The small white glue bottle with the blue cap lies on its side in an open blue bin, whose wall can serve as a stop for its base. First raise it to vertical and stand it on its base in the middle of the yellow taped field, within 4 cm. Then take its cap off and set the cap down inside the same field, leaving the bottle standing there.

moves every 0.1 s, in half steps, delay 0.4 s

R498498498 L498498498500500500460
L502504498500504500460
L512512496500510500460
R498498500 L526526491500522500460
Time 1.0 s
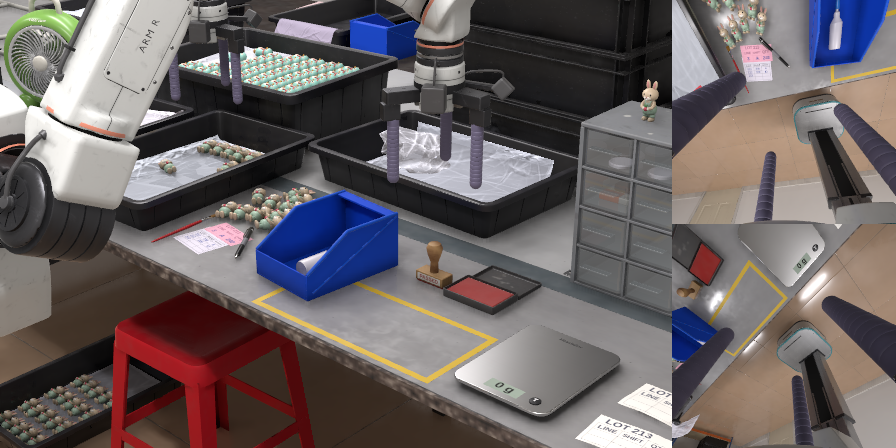C524 R533648615500600500572500430116e459545561 L442651726500600500572500430116e372554664

L540540487500534500480
L554556483500544500500
L565566478500554498500
L569572478500558498500
L569572478502558498500
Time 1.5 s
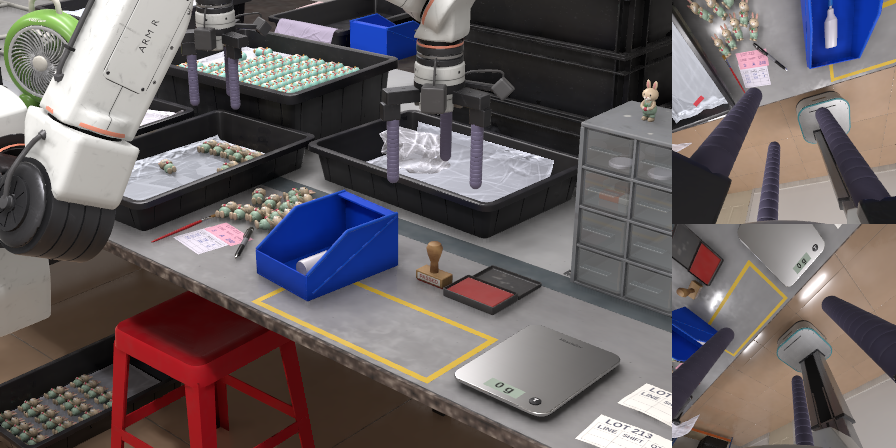C524 R533648615500600500572500430116e460545561 L447655724500600500562500422072e374556666

L569572478502558498500
L571570476500558498500
L571572478500558498500
L569572478502558498500
L563566478502554498500
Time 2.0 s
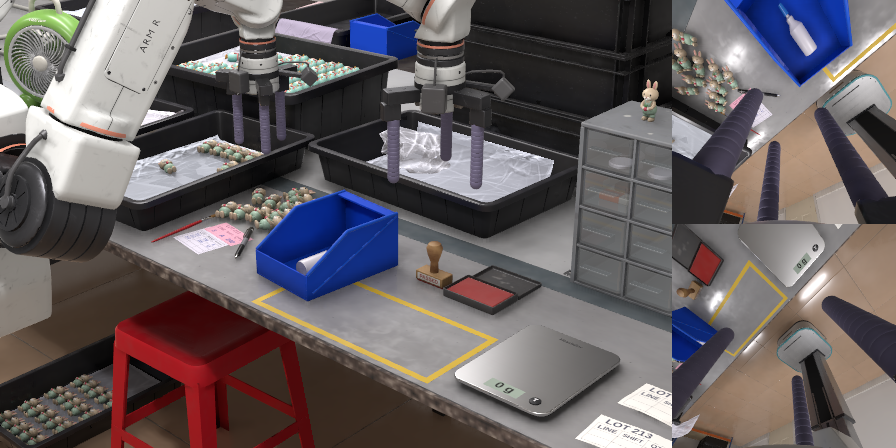C524 R533648615500600500572500430116e459545561 L466675719499600500515500401072e386570672

L557556480500548498500
L542544487500536498500
L526528491502524498500
L512512496502512498500
L504502498
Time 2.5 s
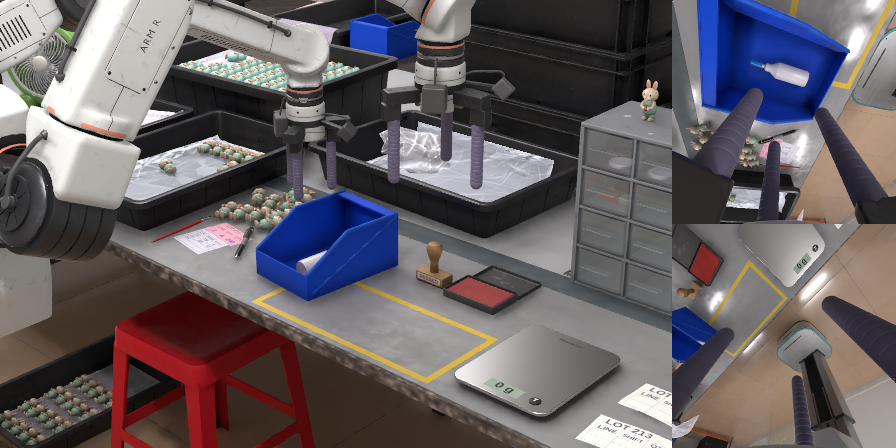C524 R533648615500600500572500430116e459545561 L485694713499600500463499407072e400593674

L498498500
hold
hold
hold
hold
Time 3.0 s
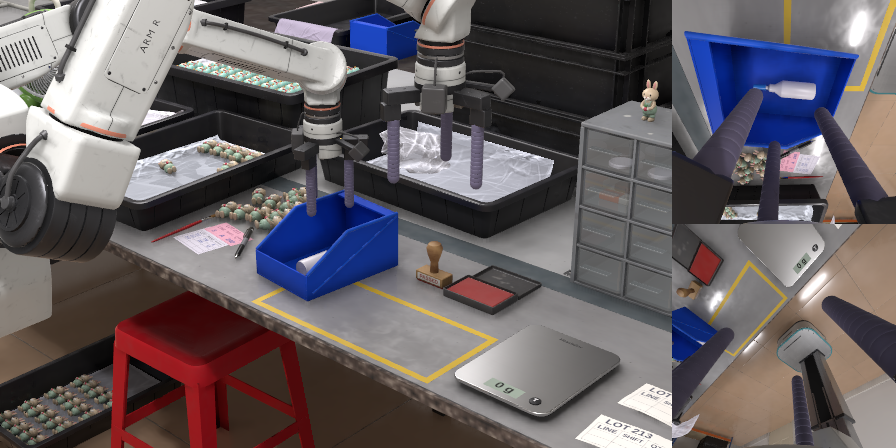C524 R533648615500600500572500430116e459545561 L491700712500600500448500414072e405605673

L492494498
L492494498500502500500
hold
hold
L496514498500498500500
L494534498
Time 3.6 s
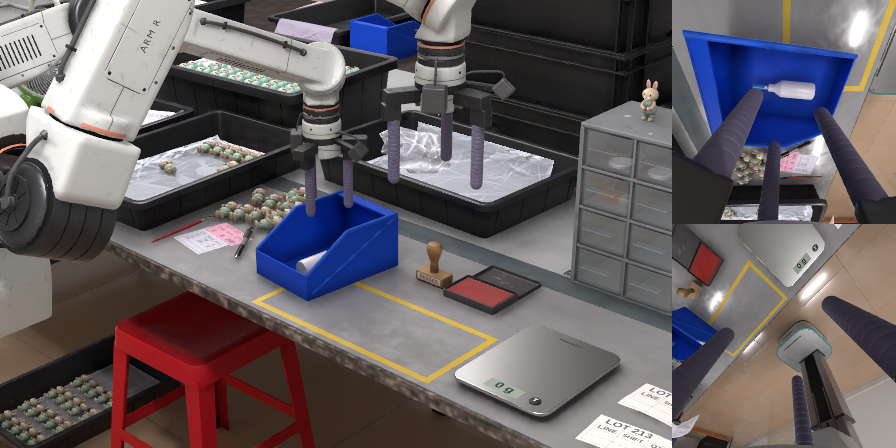C524 R533648615500600500572500430116e459545561 L490700712500600500448500414072e405604673

L494560500498496500500
L492580502498494502500
L492586500
L494578498500498500500
L494562498
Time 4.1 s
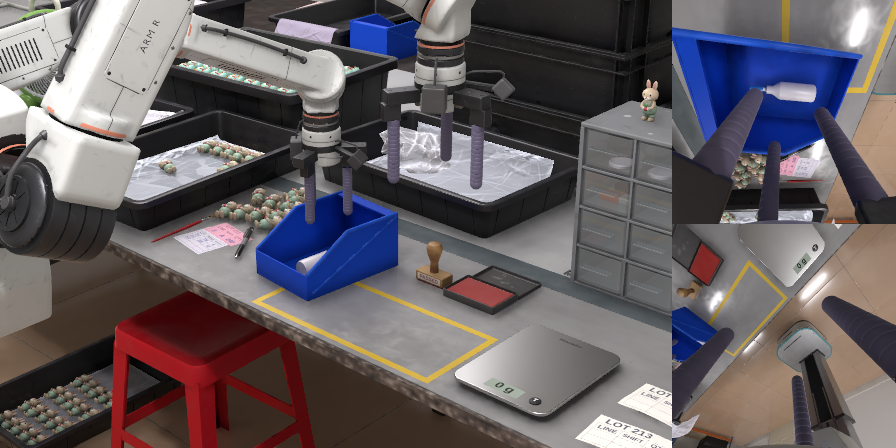C524 R533648615500600500572500430116e459545561 L490705711500600500449499414072e405606673

L494546498
L496524498
L496512498
hold
hold
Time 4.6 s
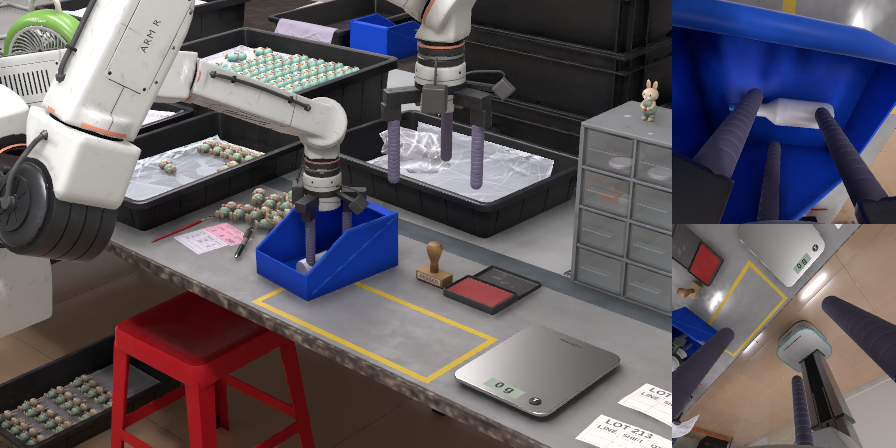C524 R533648615500600500572500430116e459545561 L489726712498600498451498413072e408624672

L494496498500498500469
hold
hold
hold
L496496498
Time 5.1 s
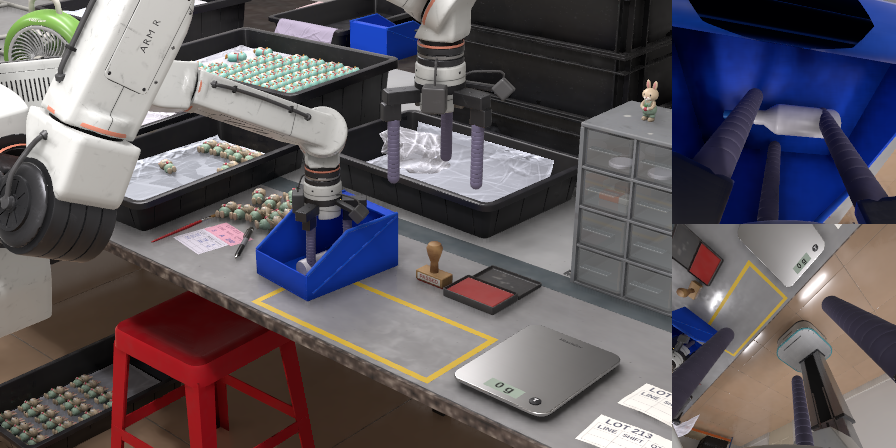C524 R533648615500600500572500430116e459545561 L489729712498600499452498413072e408628672

L496484498
L494466498500500498496
L494440498
L496418498
L496410498
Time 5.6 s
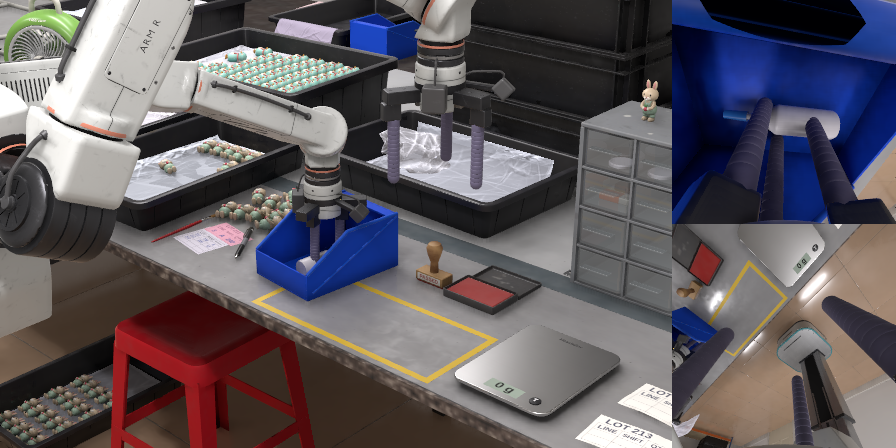C524 R533648615500600500572500430116e459545561 L489729712498600499452498412044e408628672

L496414498
L496436498
L496458500
L496480500
hold
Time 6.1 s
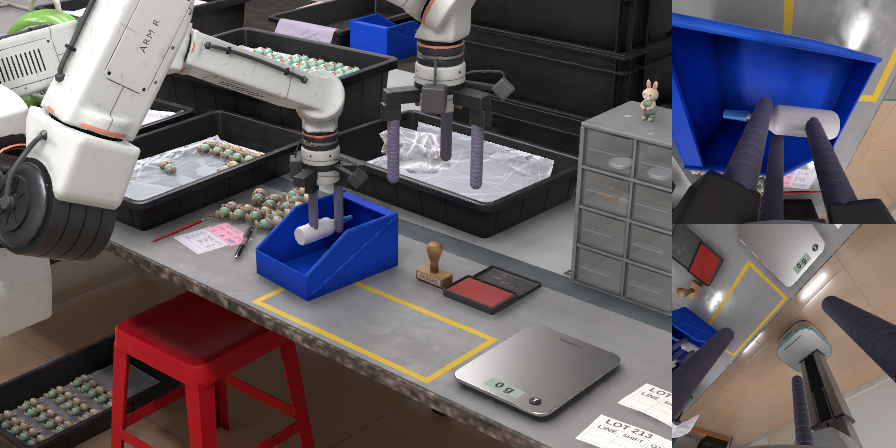C524 R533648615500600500572500430116e459545561 L489710712499600499452499412043e406612673

hold
hold
hold
L498496494498500494500
L500494488494500486500
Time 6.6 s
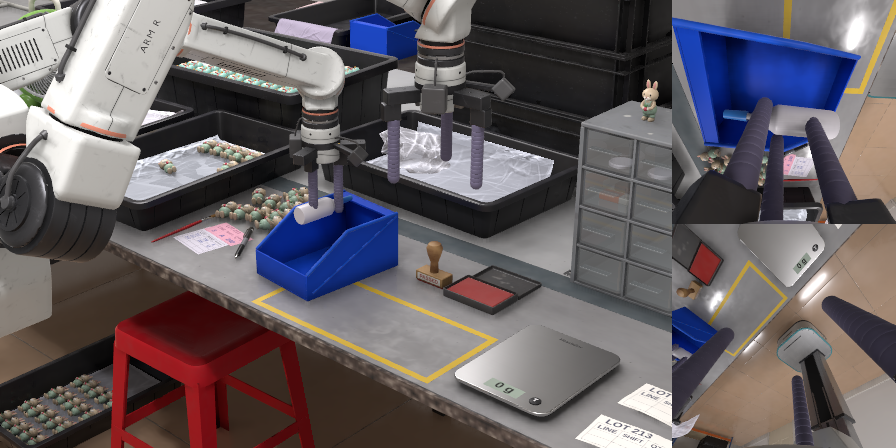C524 R533648615500600500572500430116e459545561 L490703712499600498452498412043e405606673

L503492482491502474500
L507490476487500464500
L509488470485500458500e432466558
L509486468487502454500e424478564
L511484464491504452500e424486558
L513486462495504452500
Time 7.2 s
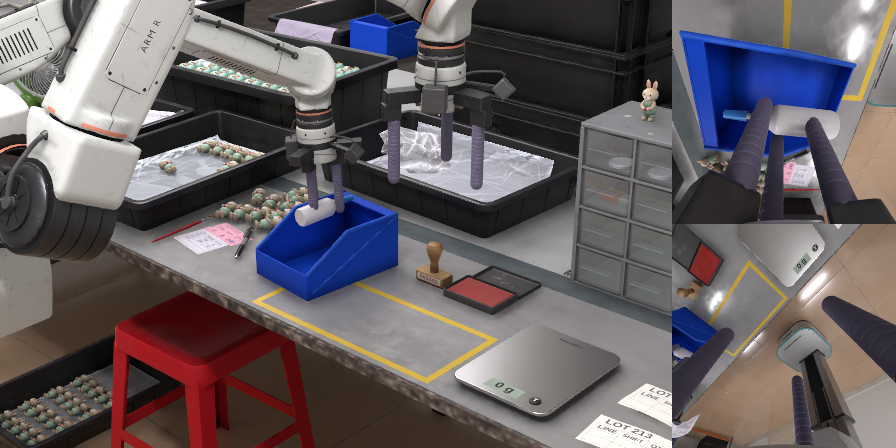C524 R533648615500600500572500430116e459545561 L490702710509599495452500412043e401600676

L513486462497504454500
L513490462503504456500
L511492460507504456500
L511492458511504456500
L511496458517502460500
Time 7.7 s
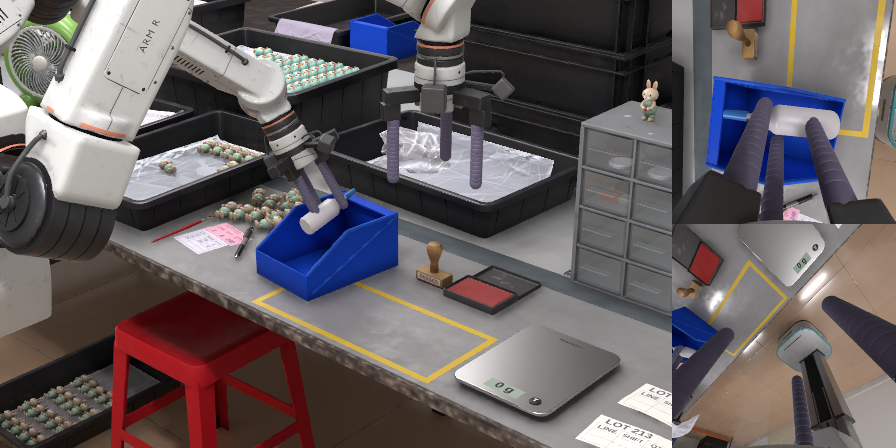C524 R533648615500600500572500430116e459545561 L494699700548586485452512413043e381592690

L513498458521502461500
L513500456525500463500e502546512
L513504456527498465500e508552510
L513506458529494469500e520558503
L513508458531490473500e530562497
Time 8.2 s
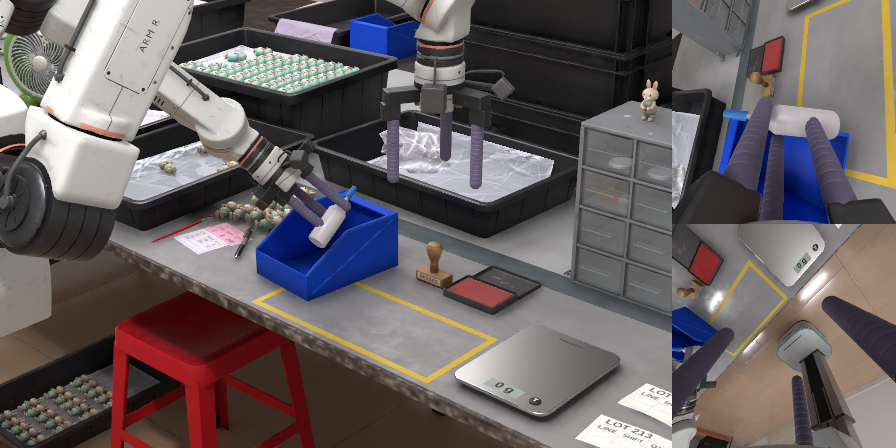C524 R533648615500600500572500430116e459545561 L498698690578562489459538417043e369598700

L511512458531488475500e534568493
L511514462529484477500e540580487
R496500500500500500460 L511516464529478479500e543586481
R494504506500500500460 L511516468528474483500e551580469
R490510510500500500460 L509516468526470487500e563568454
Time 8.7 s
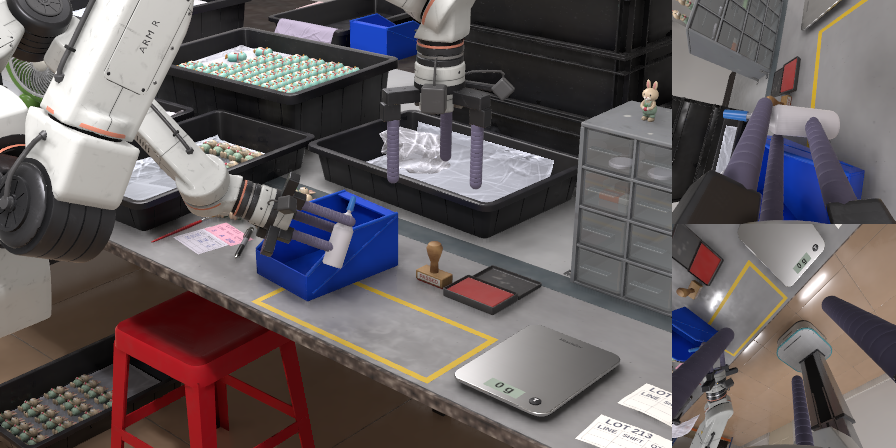C524 R533648615500600500572500430116e459546561 L502700678593537505476568431043e373611701

R485518518500500500460 L509516470526468487500
R479530529500500500460 L507520472524466489500
R473540539500500500471 L505522476522464491500
R465554551 L503528480516468494500
R458564561 L502534486512476494500e540554435
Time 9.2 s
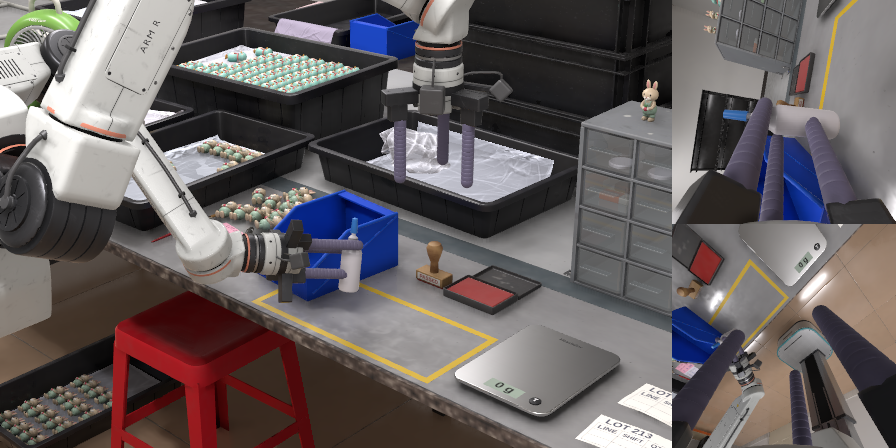C524 R532649616500600500572500430078e459546562 L505704668593517532501586450043e386630694

R456568567 L500530494506486496500e519544459
R454568567502500498500 L498524498e505528482
R454566567 L496516500
R456566565 L496508500
R458566565 L498500500
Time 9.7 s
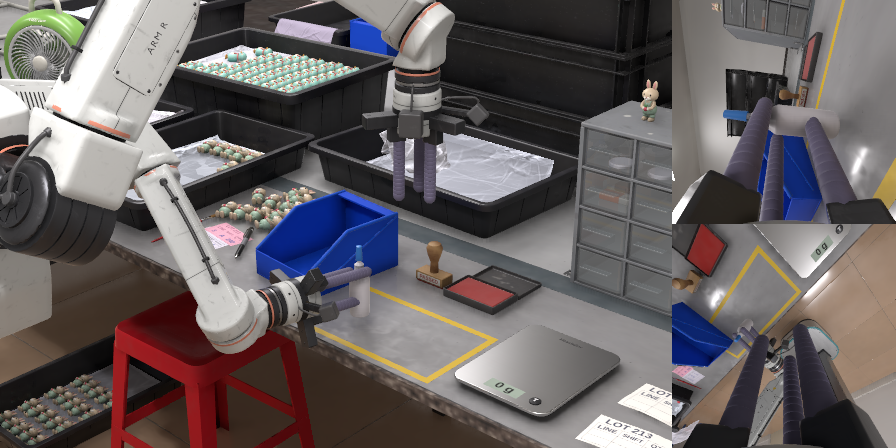C524 R525663628499600499572500430036e460550572 L507712661581503559519593469043e404644674

R460566563 L498500500500500500513
R462560557
R469548547
R477532531 L498498500500500500500
R485516518
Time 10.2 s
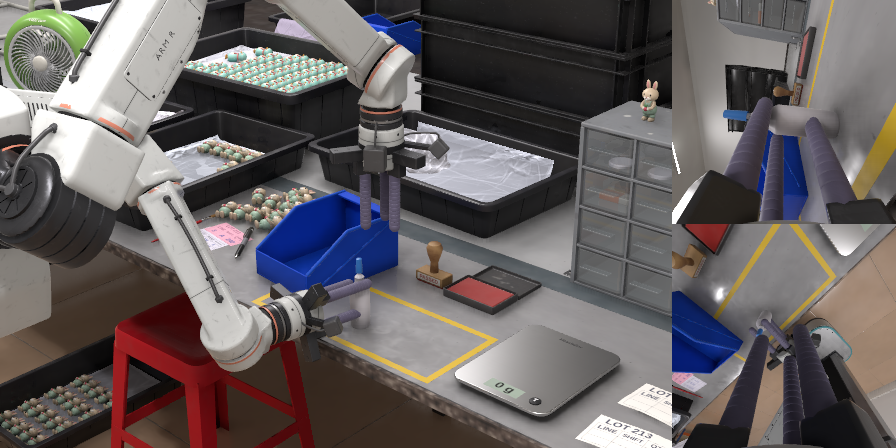C524 R513682647500600500572500430036e459560588 L507716661580502560521593470043e405648672

R492506508 L498496498
hold
hold
hold
hold
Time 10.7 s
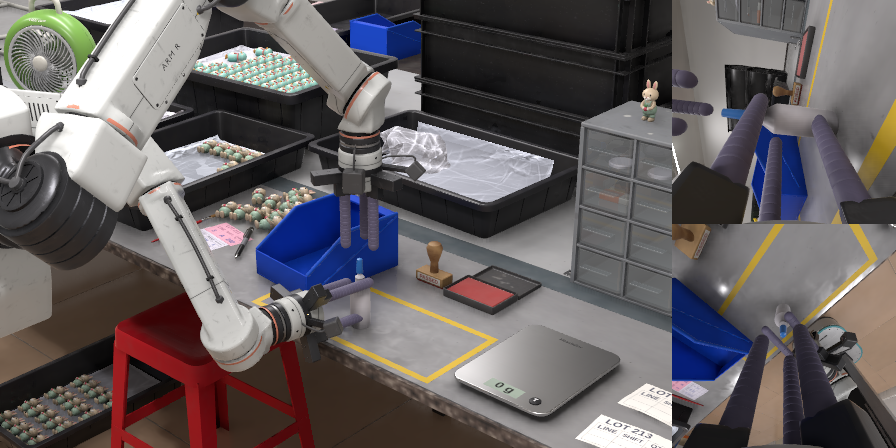C524 R506694658500600500572500430036e457568598 L507717661580502560521593470056e405648672

R498496498
R496494498 L500498500
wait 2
R498500498500500500496
R498506498
R498514498
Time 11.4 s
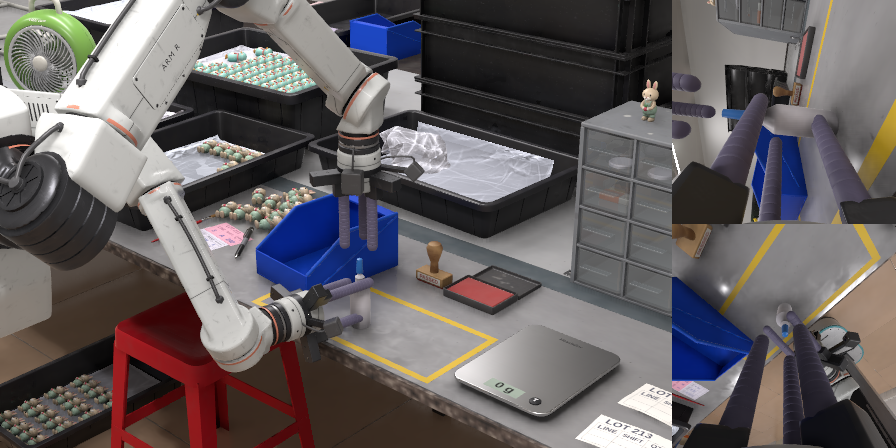C524 R506694658500600500572500430036e457568598 L507717661580502560521593470056e405648672

R496524498
R496534498 L498496500500500500483
R496534498
R496528498
R498518498
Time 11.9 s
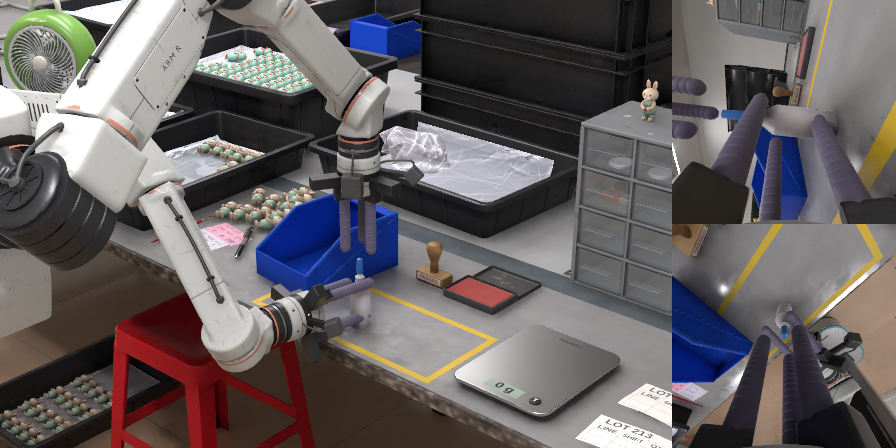C524 R506697658500600500572500430032e458569598 L507717661580502560521593470056e405648672

R498510498
R498502500
hold
R498498500500500500468 L498498498500500500505
hold
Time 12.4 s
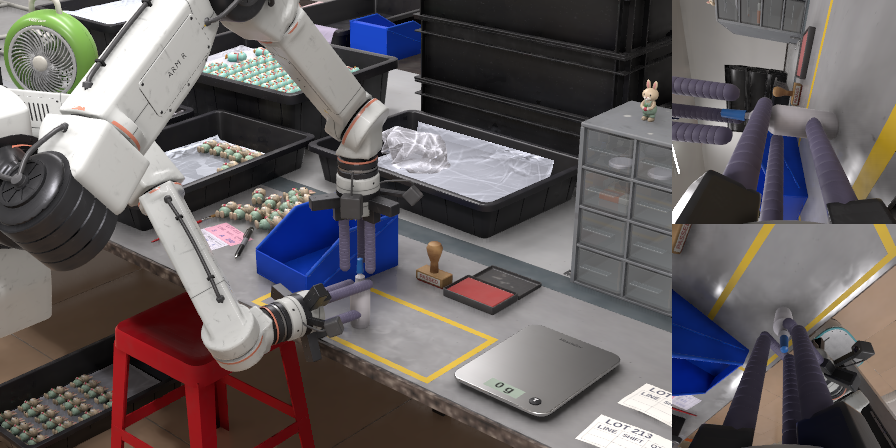C524 R505705658500600500572500430032e460573601 L507717661580502560520593470044e405648672

hold
hold
hold
hold
hold
R498494498
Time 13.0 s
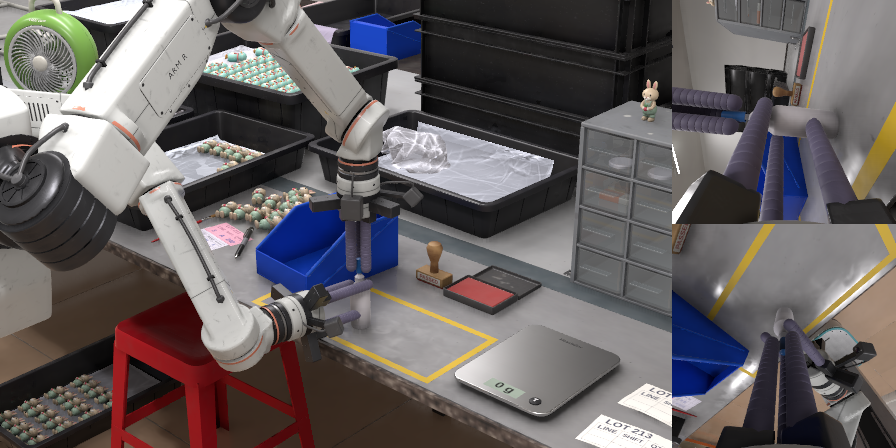C524 R505705658500600500572500430011e460574601 L507717661580502560520593470043e405648672

R498490498
R496484498
R496476500
R496466500
R498466498
R498472498
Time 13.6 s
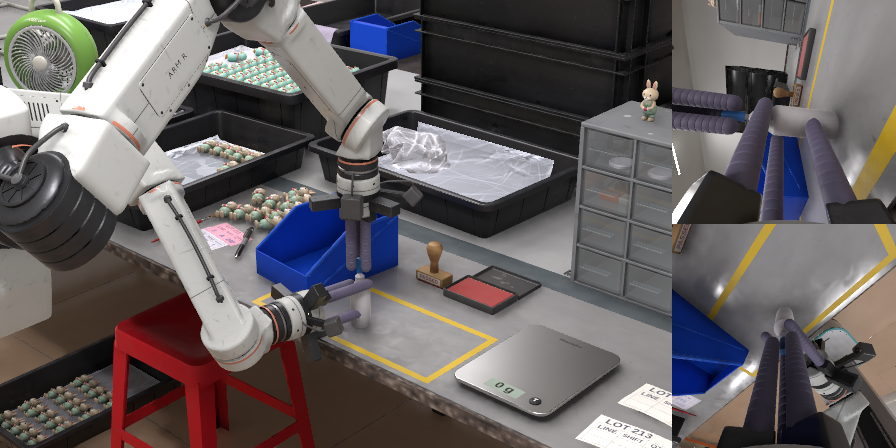C524 R505704658500600500572500431011e460574601 L507716661580501560521593470043e405647672

R498480498
hold
R498496500
hold
hold
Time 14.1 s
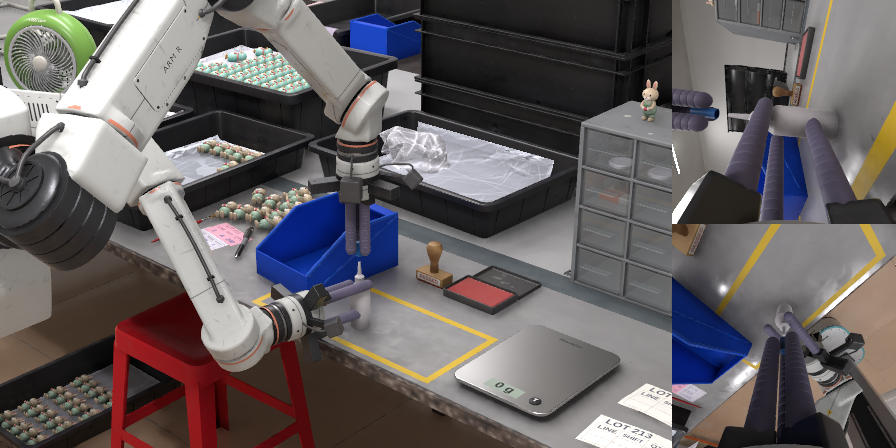C524 R505697658500600500572500430010e458570598 L507717661580502560520593470043e405648672

R506496492
R518496484
R533500475
R545506467
R553518459
R559532456
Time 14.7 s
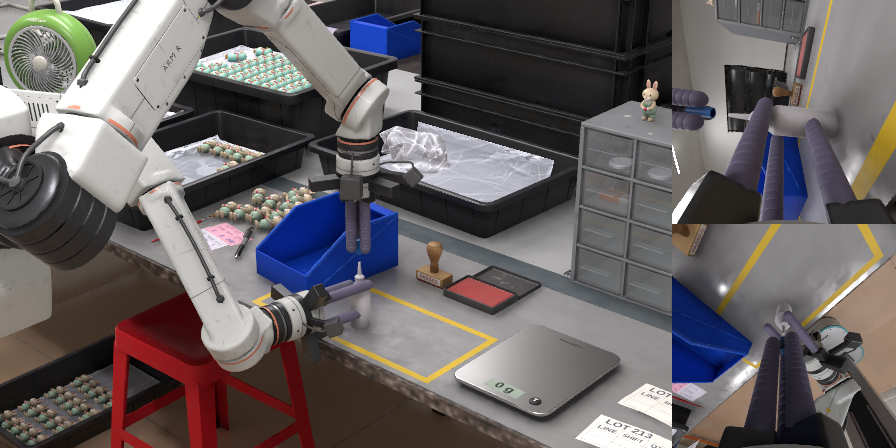C524 R506696658500600500572500430010e458569598 L507717661580502560520593470043e405648672

R555550458
R545566465
R533578475
R522580483
R510574490
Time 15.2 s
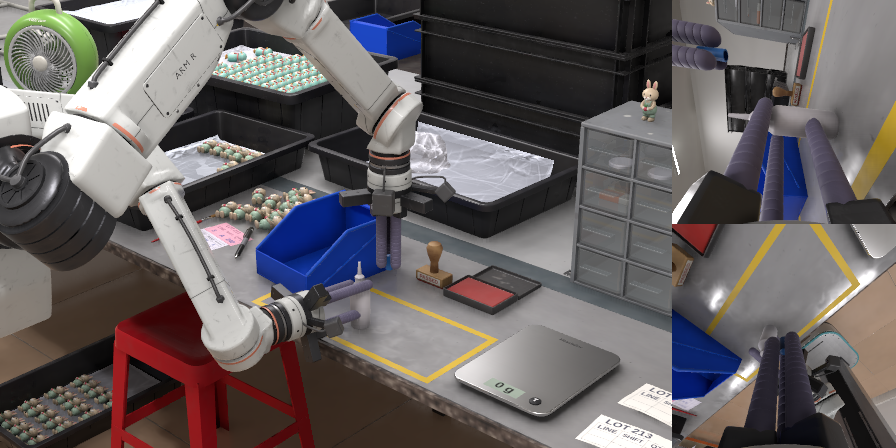C524 R519701648500600500572500430010e467572594 L507717661580502560520593470043e405648672

R504562496
R500544498
R498528498
R496514500
R496504500
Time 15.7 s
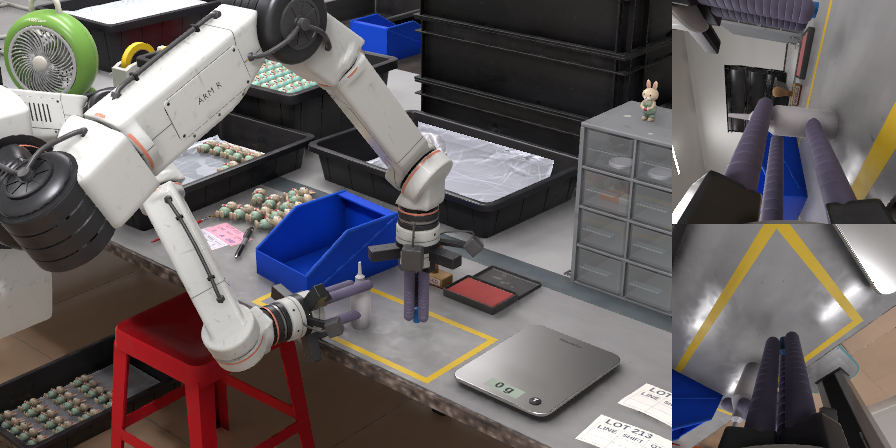C524 R528722642499600500572500430010e478586595 L507717661580502560520593470043e405648672

R498500500
hold
hold
hold
hold
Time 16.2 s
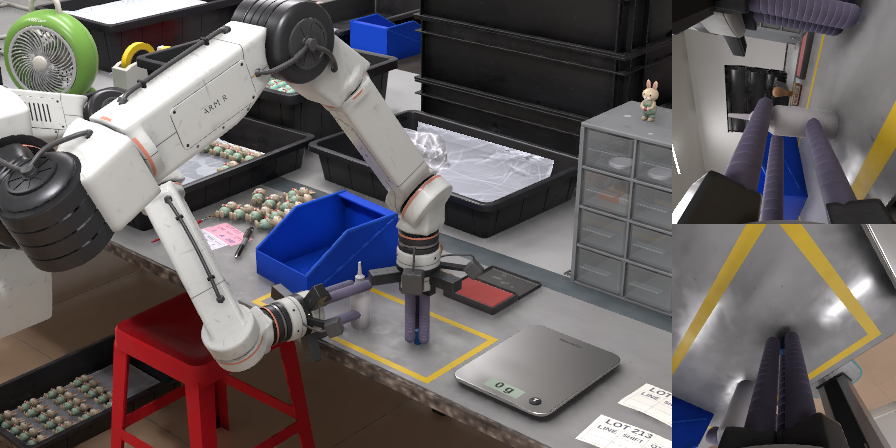C524 R528729642500600500572500430010e479592597 L507717661580502560520593470043e405648672

R496498500500500500524 L498498500500500500517
hold
hold
L496496500
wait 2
R498490498 L494498496
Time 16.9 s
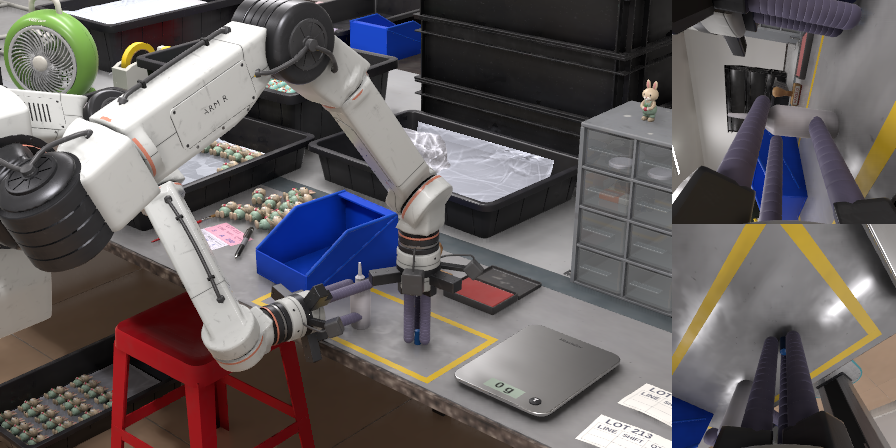C524 R528730642500600500572500430024e480592596 L508717661580502560520593470060e405648672

R498476498 L486496490
R498452500 L471490481
R498426500 L457482469e500488504
R496410500 L447472461e502480504
R496406500 L445460460e508468500
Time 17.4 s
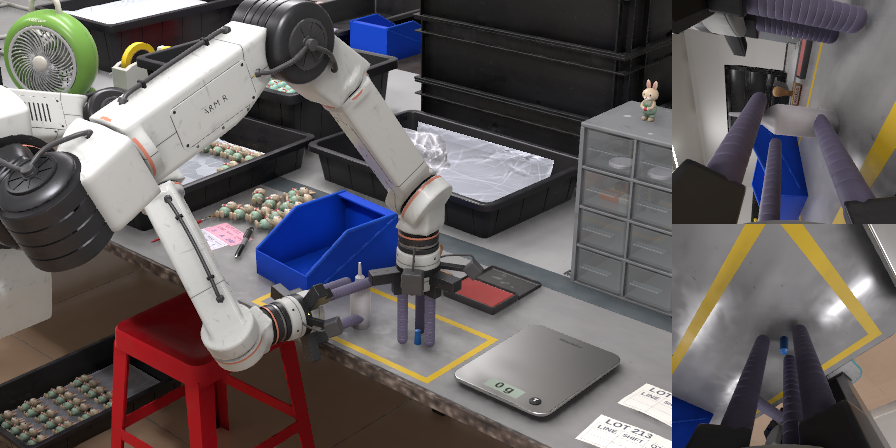C524 R528729642500600500572500430034e479592596 L507717661580502560520593470060e405647672

R498420498 L453460465
R498444498 L467468477
R498470500 L482480487
R498486502
R498496500 L496496500
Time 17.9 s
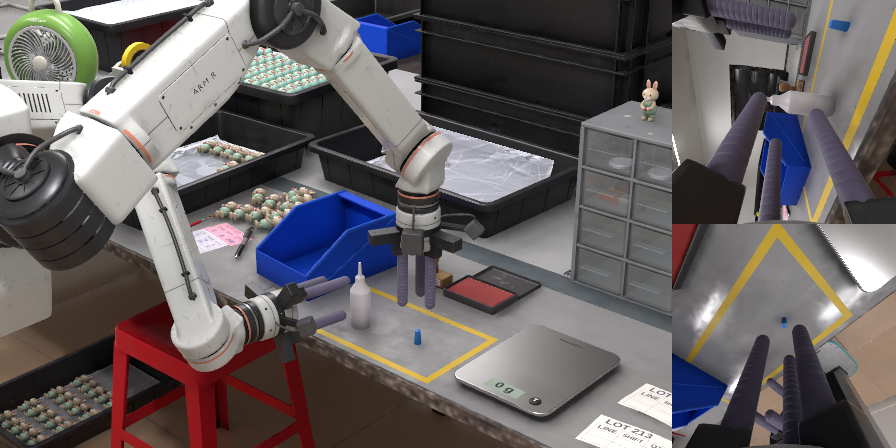C524 R528710642500600501572500430034e475578592 L496711653580503560520593470060e406641672

hold
hold
hold
hold
R496498500 L498498500
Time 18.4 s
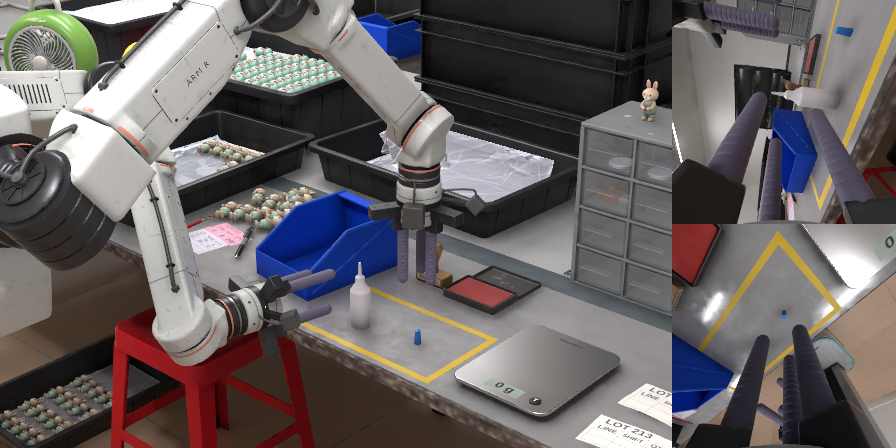C524 R528702642500600500572500430034e473574590 L491707649580502560520593470060e407636672

hold
R496498500
hold
hold
hold
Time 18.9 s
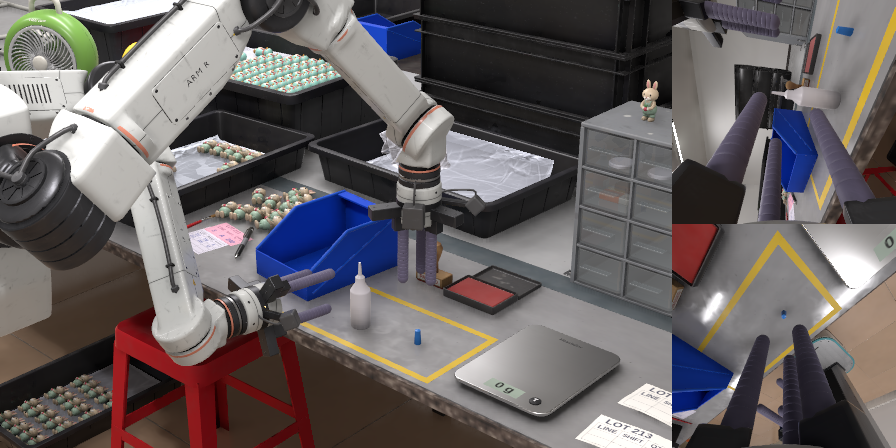C524 R528702642500600500572500430034e473574590 L491707649580502560520593470060e407636672

hold
hold
hold
hold
hold
